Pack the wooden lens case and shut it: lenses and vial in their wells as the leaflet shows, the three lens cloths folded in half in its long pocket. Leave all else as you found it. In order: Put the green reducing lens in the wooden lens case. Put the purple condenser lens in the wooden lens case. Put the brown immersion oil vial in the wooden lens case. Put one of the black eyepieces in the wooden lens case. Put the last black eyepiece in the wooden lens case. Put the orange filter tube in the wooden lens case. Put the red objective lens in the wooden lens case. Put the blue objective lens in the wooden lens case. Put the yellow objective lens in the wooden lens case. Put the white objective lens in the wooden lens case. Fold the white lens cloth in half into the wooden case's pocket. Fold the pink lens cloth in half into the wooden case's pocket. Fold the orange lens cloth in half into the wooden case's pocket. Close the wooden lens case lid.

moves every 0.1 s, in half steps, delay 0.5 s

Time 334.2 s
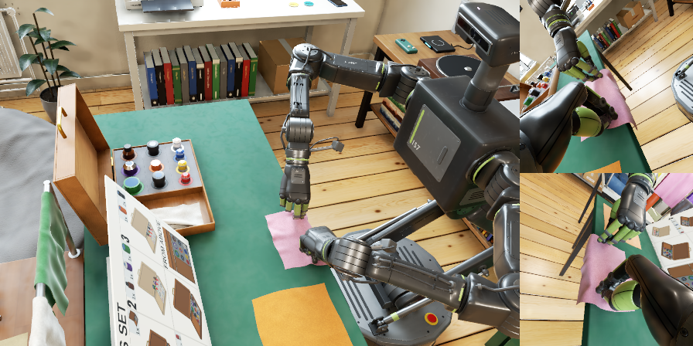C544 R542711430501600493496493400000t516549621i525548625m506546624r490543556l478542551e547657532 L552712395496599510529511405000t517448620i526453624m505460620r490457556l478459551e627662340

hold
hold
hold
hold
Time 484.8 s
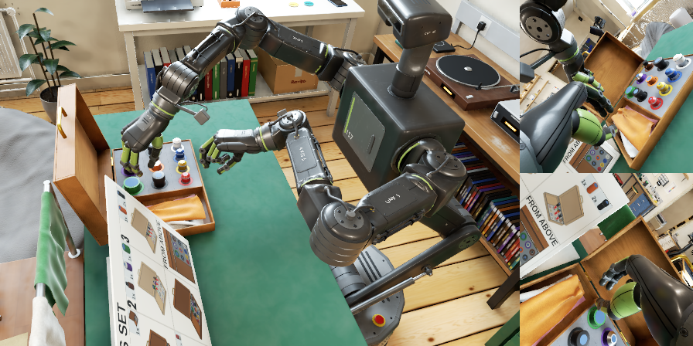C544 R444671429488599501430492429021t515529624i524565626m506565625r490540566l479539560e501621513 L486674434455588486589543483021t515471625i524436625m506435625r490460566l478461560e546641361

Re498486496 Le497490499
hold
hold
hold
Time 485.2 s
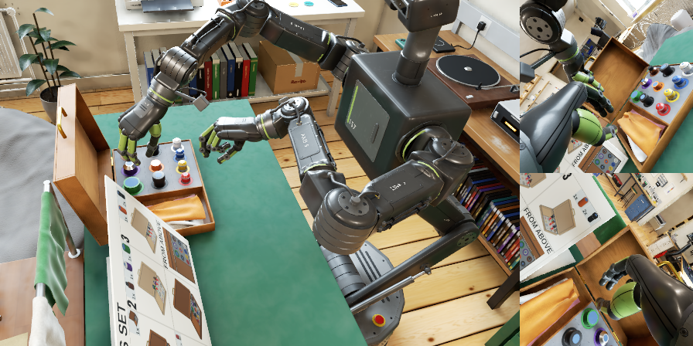C544 R444662429488599501430492429021t515529624i524565626m506565625r490540566l479539560e501613514 L486666434455588486589543483021t515471625i524436625m506435625r490460566l478461560e546633361

hold
R499488503498502501500t500498500i500502500m500502500 L509494491499502498500
R492480507496504505500 L518494479498506496500
R485468510491508509500 L532494462496510497500
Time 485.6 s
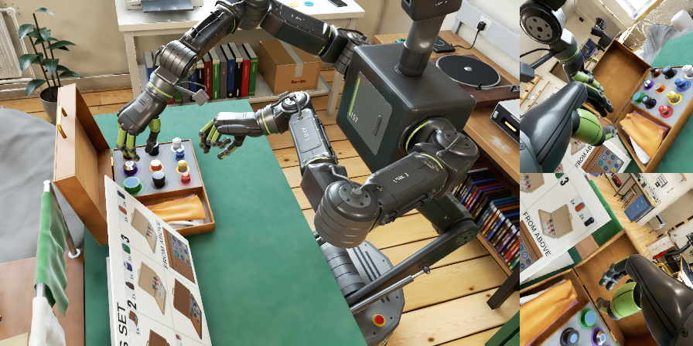C544 R444661429488599501430493429021t515529624i524565626m506565625r490540566l479539560e501611514 L486665434455588486589542483021t515471625i524436625m506435625r490460566l478461560e546631361

R482458512489512513500 L542494452495512496500
R481450515487514514500 L547494444495514496500
R477450517488514516500 L549494441494516494500e581494435
R474452515488514516500 L548494439494516494500e588492440
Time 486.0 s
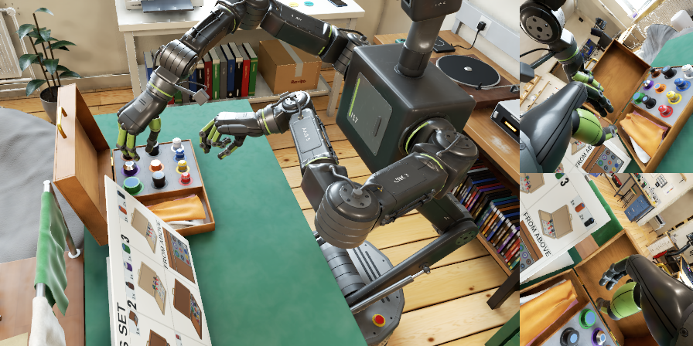C544 R444660429487599500430491430023t515528624i524566626m506566625r490540566l479539560e502610514 L487664432456589486589542482021t515471625i524436625m506435625r490460566l478461560e548631358

R469456515487514514500 L547494440494516494500
R465458515487516514500 L546496438493516495500
R461464512488516516500 L543498437493516495500
R457468510488514516500e501496490 L542498436494516494500
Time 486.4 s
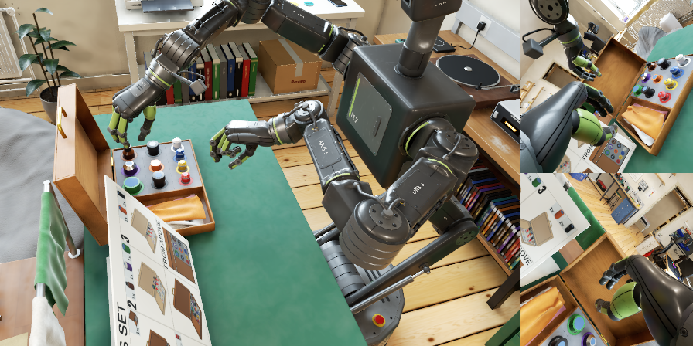C544 R439651432478597494425479437025t515527624i524567626m506567625r490540566l479539560e503607518 L495663422457589487588538472021t515471625i524436625m506435625r490460566l478461560e562631346

R454472507488514516500e501498486 L539500435494514494500
R451474507488514516500 L537502434494514494500
R452478504488514516500 L536502432494516494500
R450484505486516517500 L534502433494516494500
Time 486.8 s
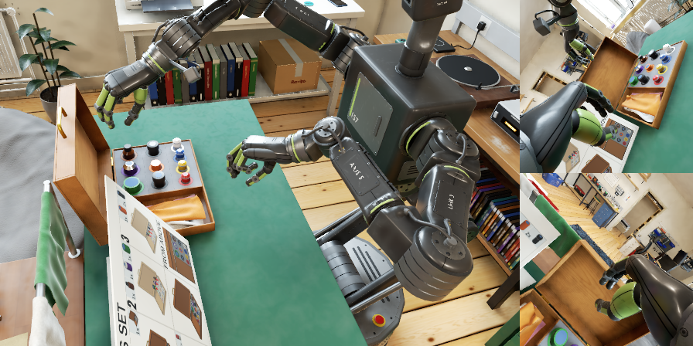C544 R431642434466593488422465448025t515527624i524567626m506567625r490540566l479539560e504605519 L505663409459590488585533459021t515471625i524436625m506435625r490460566l478461560e583631335

R451490502485514515500 L532502434494516494500
R456500499489512513500 L530502442493514495500
R464508497492510511500 L525502454495512496500
R477510496493508508500 L518500470496508497500
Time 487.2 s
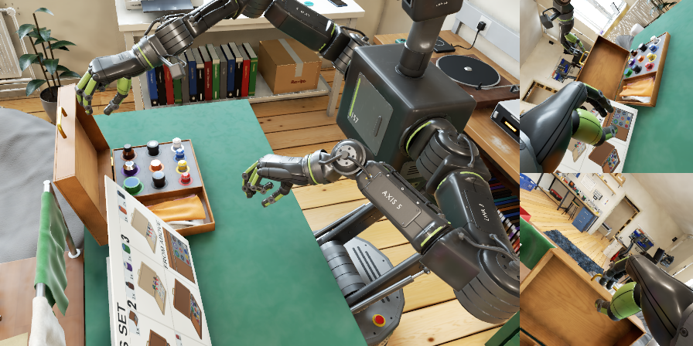C544 R420636435455588484422452460025t515527624i524567626m506567625r490540566l479539560e504605516 L514663394461591489581528449021t515471625i524436625m506435625r490460566l478461560e605634331

R486506499494506506500 L512500480496504497500
L507500492
R499498503
hold
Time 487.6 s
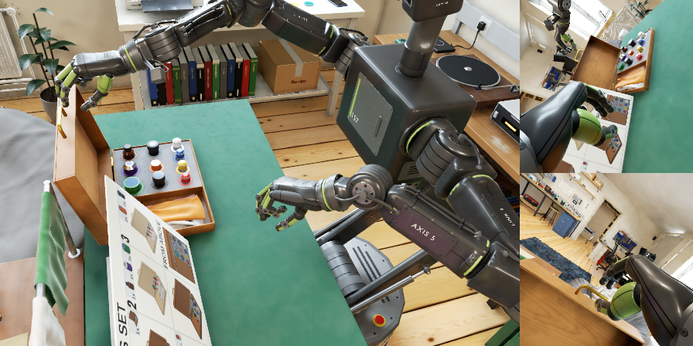C544 R410635435445581482424442472025t515527624i524567626m506567625r490540566l479539560e501610511 L520664381463592489576523439021t515471625i524436625m506435625r490460566l478461560e620637331

hold
hold
hold
R502498504e503494496
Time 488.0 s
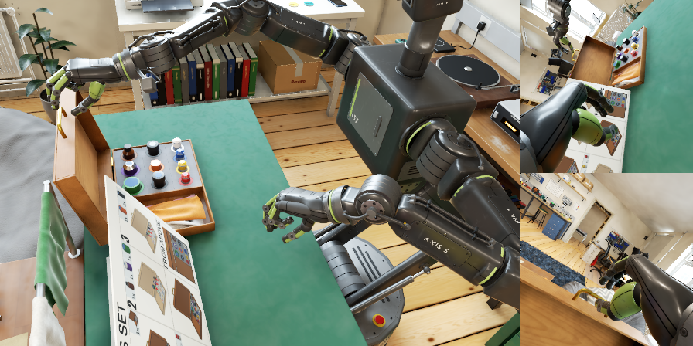C544 R407636434441579481425438477025t515527624i524567626m506567625r490540566l479539560e501612509 L522665377464593489575521437021t515471625i524436625m506435625r490460566l478461560e622637332

L502496504500502500500
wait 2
L501498502
R500498504
R497502504
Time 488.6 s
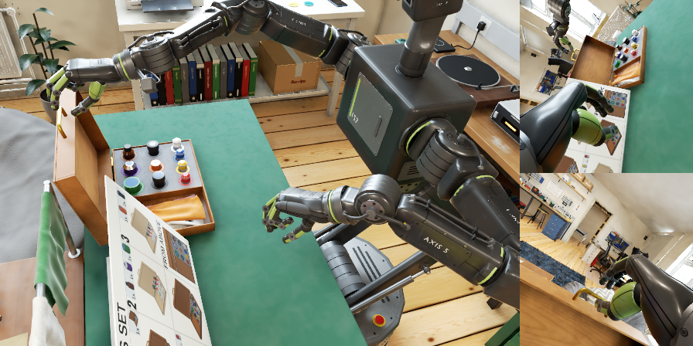C544 R407636434441579481425438477025t515527624i524567626m506567625r490540566l479539560e501612509 L522665377464593489574521437021t515471625i524436625m506435625r490460566l478461560e622637332

R493508504
R487516501
R482520501
R482520501
R485514502
R490510503
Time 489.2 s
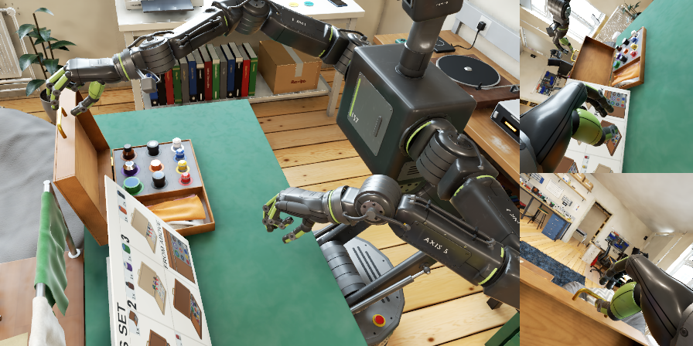C544 R406637434441579481425438477025t515527624i524567626m506567625r490540566l479539560e501612509 L522664377464593489574521436021t515471625i524436625m506435625r490460566l478461560e622637332

R495506503
hold
hold
hold
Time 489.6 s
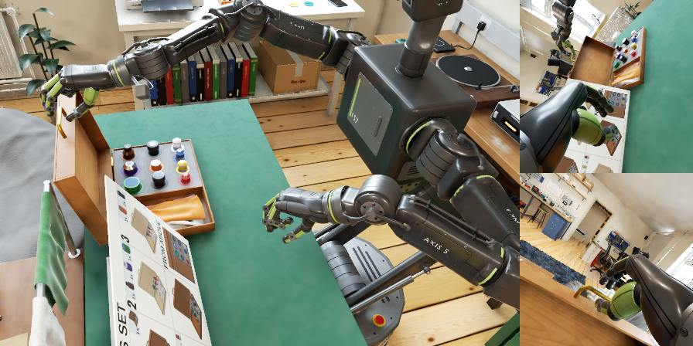C544 R402641434441579481425438477025t515527624i524567626m506567625r490540566l479539560e500616506 L522665377464593489574521436021t515471625i524436625m506435625r490460566l478461560e622637332

Rt500506500i500494500m500495500
hold
Ri500493500m500495500
Rt500505500i500493500m500495500
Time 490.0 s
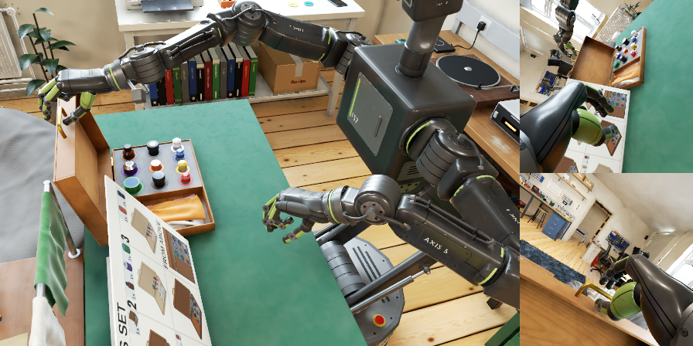C544 R401643433441579481425438477025t515527624i524567626m506567625r490540566l479539560e500618505 L522665377464593489574521436021t515471625i524436625m506435625r490460566l478461560e622637332

Ri500494500m500495500
Rt500502500i500493499m500495500
Rt500499500i500494500m500495500
Rm500495500
Rm500495500
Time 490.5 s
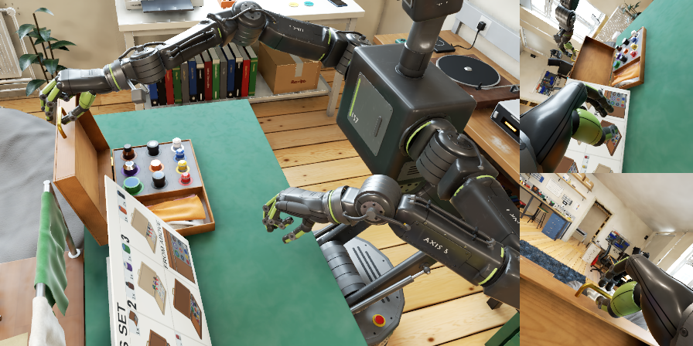C544 R401643433441579481425438477013t515532624i524560626m506561625r490540566l479539560e500618505 L522665377464593489574521436021t515471625i524436625m506435625r490460566l478461560e622637332

Rt500509498i498495498m500498499r500500499l500500499
Rt501517495i497492497m499496497r500500497l500500497
Rt502522492i497490495m499493495l501500497
R502496504r500500497
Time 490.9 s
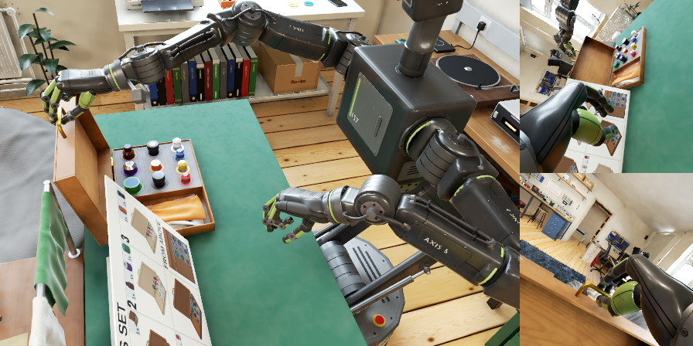C544 R401643433441579481425438477006t515533625i524553626m506555625r490540566l479539560e500618505 L522665377464593489574521436021t515471625i524436625m506435625r490460566l478461560e622637332

Rt502520493i498489496r500500497l501501498
R502494504l500500498
R502496504r500500497l500500498
Ri496489495r500500497l500500498
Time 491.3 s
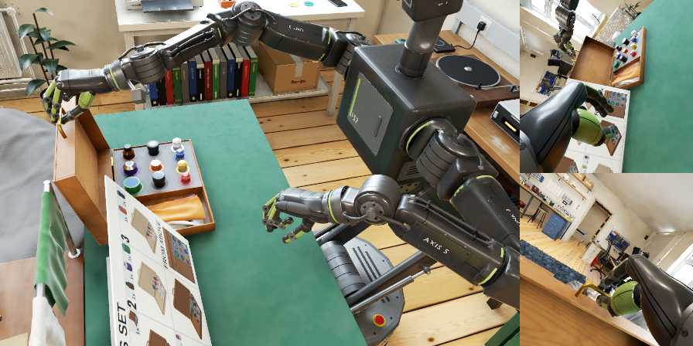C544 R401643433441579481425438477000t515536624i523551626m506552624r490540564l479539558e500618505 L522665377464593489574521436021t515471625i524436625m506435625r490460566l478461560e622637332

hold
Rm500496498r500501497l500501498
hold
hold
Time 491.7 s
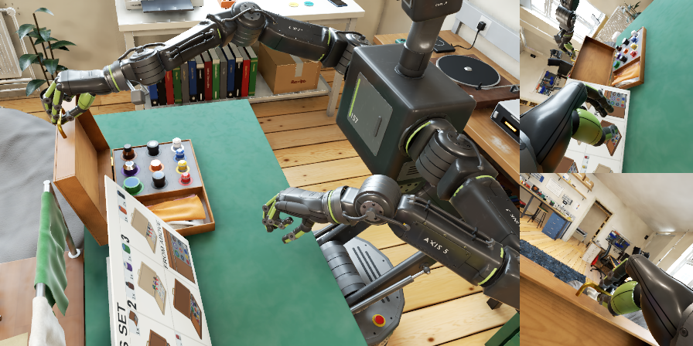C544 R401643433441579481425438477000t516537624i525550626m506550623r490540561l479540555e499618505 L522665377464593489574521436021t515471625i524436625m506435625r490460566l478461560e622637332

Rr500501499l500501498
hold
hold
Rr499501499
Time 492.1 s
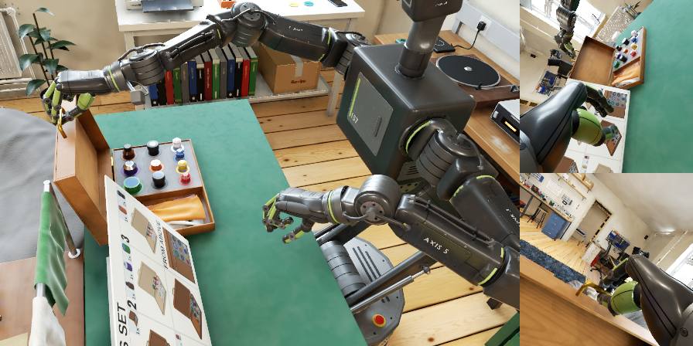C544 R400644433441579481425438477000t516538624i525549625m506549623r490541557l478541552e499618505 L522665377464593489574521436021t515471625i524436625m506435625r490460566l478461560e622637332

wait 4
R505492504
Rt501519492m500498499r500501500
hold
hold
R510490506
R521488509502500499500
R532484512503500496500
